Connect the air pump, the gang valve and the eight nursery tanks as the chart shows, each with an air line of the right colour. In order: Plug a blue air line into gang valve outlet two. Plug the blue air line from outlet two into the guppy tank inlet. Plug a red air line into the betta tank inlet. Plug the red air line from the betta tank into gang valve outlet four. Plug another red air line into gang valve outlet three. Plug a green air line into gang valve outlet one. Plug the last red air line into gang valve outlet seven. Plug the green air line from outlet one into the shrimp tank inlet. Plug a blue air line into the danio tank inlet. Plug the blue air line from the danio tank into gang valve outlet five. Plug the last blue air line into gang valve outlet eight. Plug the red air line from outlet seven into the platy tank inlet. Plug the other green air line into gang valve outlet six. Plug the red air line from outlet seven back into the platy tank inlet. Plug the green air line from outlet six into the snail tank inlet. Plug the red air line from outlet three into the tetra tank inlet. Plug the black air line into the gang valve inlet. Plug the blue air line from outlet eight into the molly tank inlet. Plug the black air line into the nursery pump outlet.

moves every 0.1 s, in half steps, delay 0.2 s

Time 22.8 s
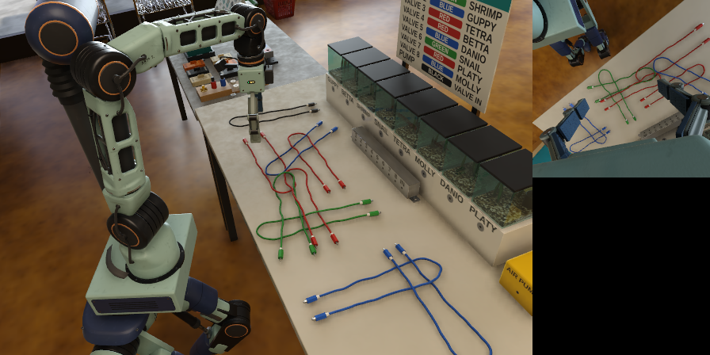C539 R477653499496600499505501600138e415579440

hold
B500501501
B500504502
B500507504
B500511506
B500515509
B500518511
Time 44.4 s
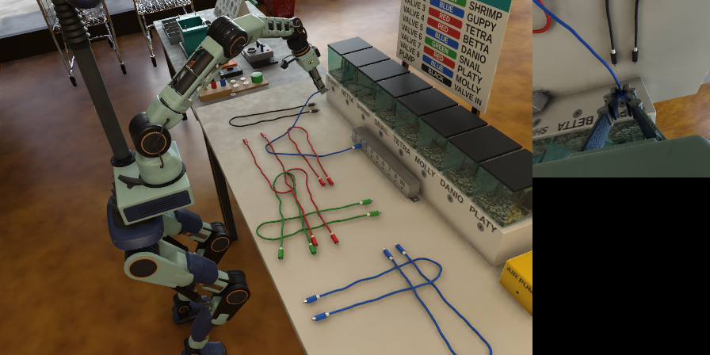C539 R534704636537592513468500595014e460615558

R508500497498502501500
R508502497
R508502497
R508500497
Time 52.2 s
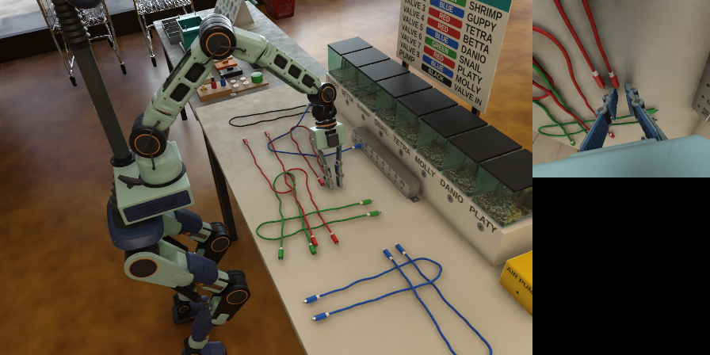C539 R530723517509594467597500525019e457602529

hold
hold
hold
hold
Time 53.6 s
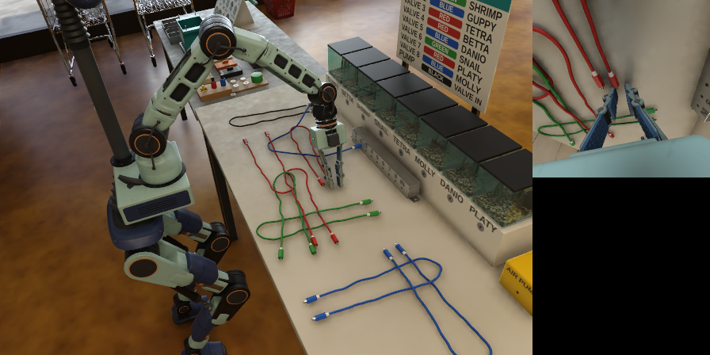C539 R531723517509594467597500525019e457603529

R513500505
R510500503
R500500500
R490500497
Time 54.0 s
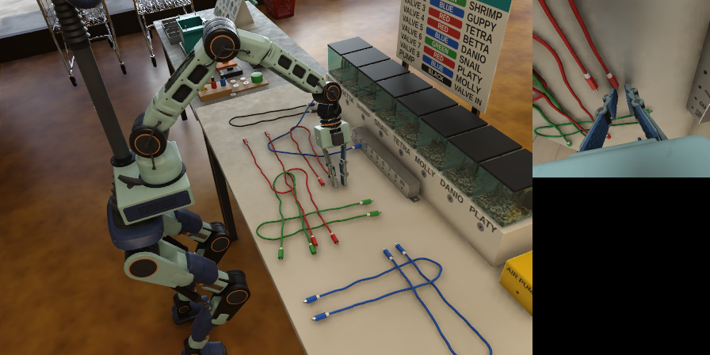C539 R534723518508594467597500525019e459605529

hold
hold
hold
hold
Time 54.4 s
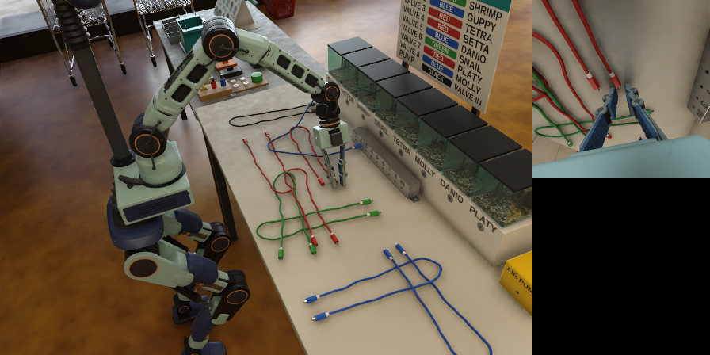C539 R533723518509594467597500525019e459604529

hold
R500500500500496500500
R498500501500490500500
R498500501502484499500
R498500501502482499500
R497500502500488500500
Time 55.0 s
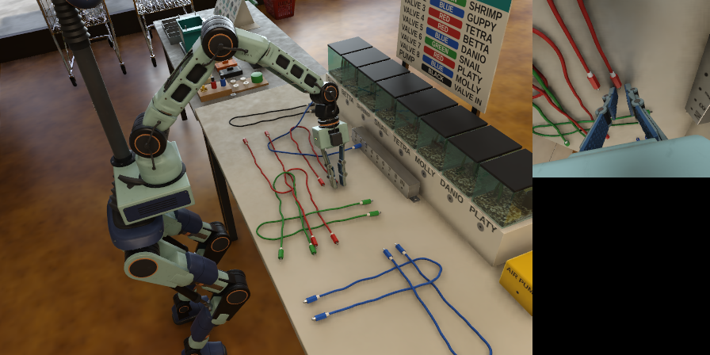C539 R533723518510594467595500530019e458604529

R497498507500494500500
R495500511
R495500511
R497500510
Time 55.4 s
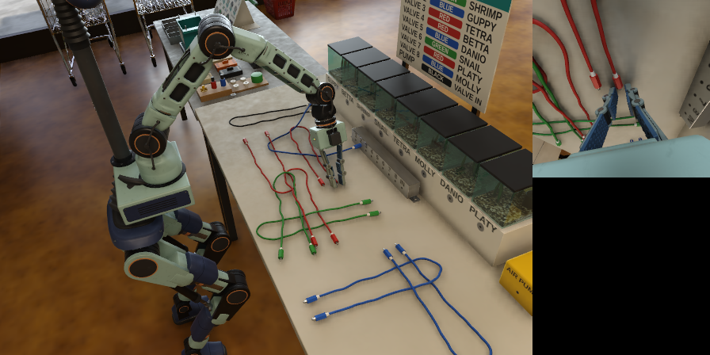C539 R532723519513594469593499537019e456602528

R497500510
R495500511
R495500511
R494500509
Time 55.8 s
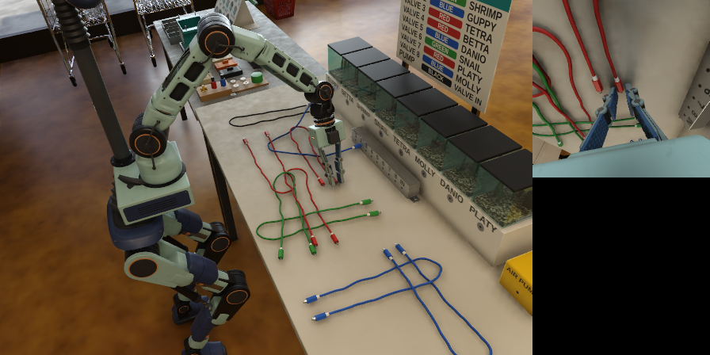C539 R532723521513594469593499537019e456602530

R496500508
R497500510
R495500511
R495500511
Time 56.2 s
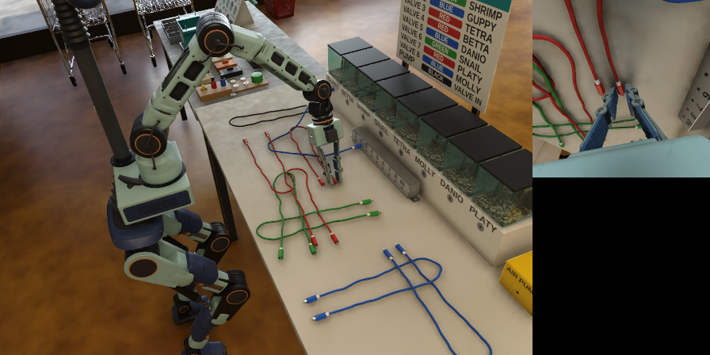C539 R531723523513594469593499537019e455601531

R495500511
R496502508
R498506504
R500508500
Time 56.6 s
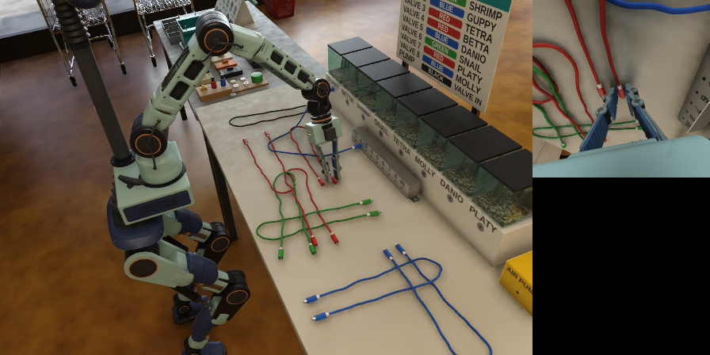C539 R530723526513594469593499537019e455601532

R500500500
hold
hold
hold
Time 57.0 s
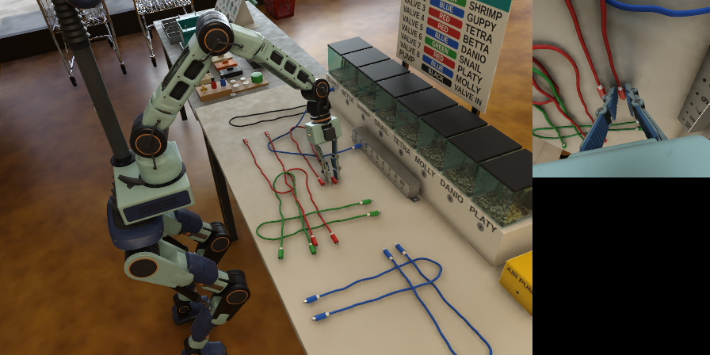C539 R530723526513594469593500537019e455601532

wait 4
R502502499
hold
hold
R500502500500500500481
R500500500498500501500
R500492500
R500482500
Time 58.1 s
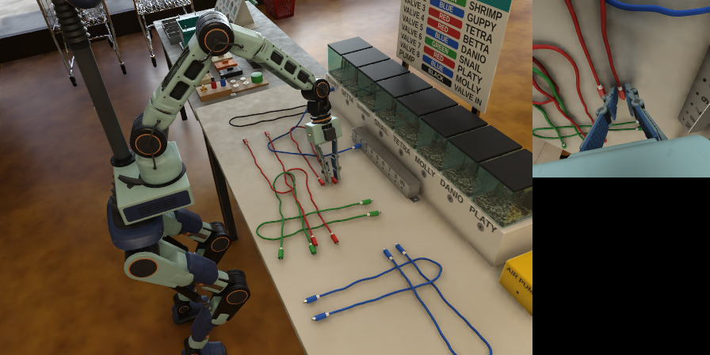C539 R530723526513594468593500537016e455601532

R500464500
R502452499
R503446500
R500446500
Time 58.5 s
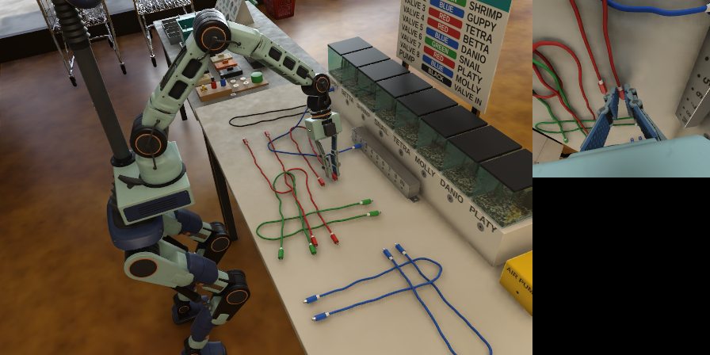C539 R530718526513594468593500537014e453600532

R500448500
R500450500
R500470500
hold
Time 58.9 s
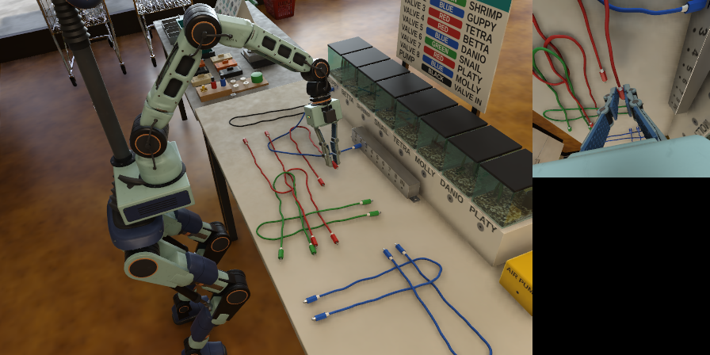C539 R530706526513594468593500537014e448595531

hold
R501500502
hold
R500496510500496500500
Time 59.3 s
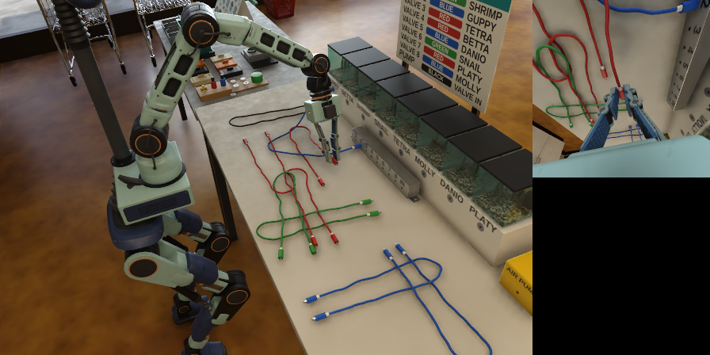C539 R530704526512594468593500537014e447594530

R499490530500490500500
R500480559500480500500
R502470589499464498500
R501470605499452498500
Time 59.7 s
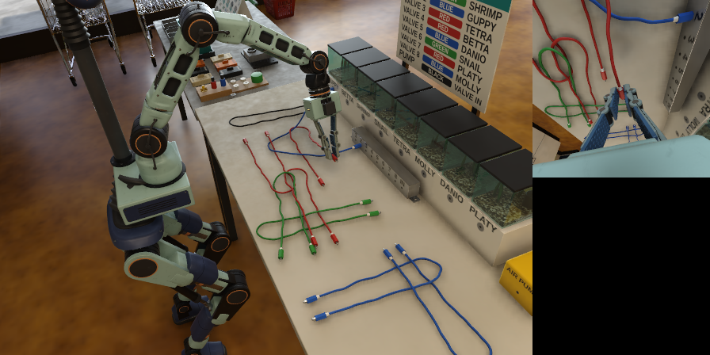C539 R530702530514594469591500542014e446594531

R497478610499444498500e484490512
R498486604499442498500e489494505
R500490600499440498500
R501496602502438499500
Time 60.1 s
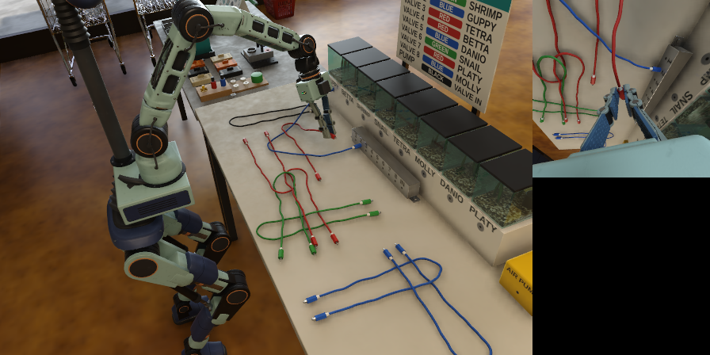C539 R530697553526593475569500572014e442592535

R502500599502438499500
R499502599500438497500
R499502602500438497500
R503504604502440499500
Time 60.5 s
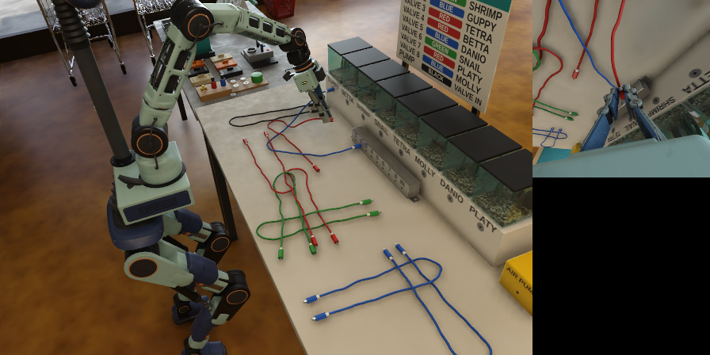C539 R531696575535593489529500596014e442592537

R507508606502444499500
R520516601503450498500
R543528587503458498500
R553532558502470499500
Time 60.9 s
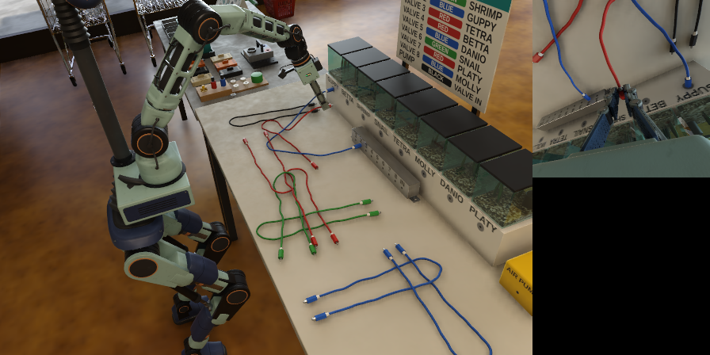C539 R532697598538592505486500599014e446595539

R545526529e543540506
R527512510e523522501
R514504500
R506502498
